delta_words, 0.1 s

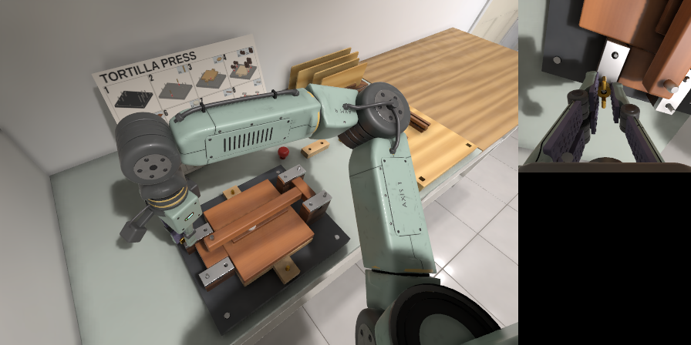R -133 475 220, 0 100 -1, 79 -1 -62, 13. Base. Camera 1444, 2 78 63, 100 -3 0

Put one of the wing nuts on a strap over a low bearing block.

R left 1 down 2 away 1 tipaway 0 open 10 B500500500
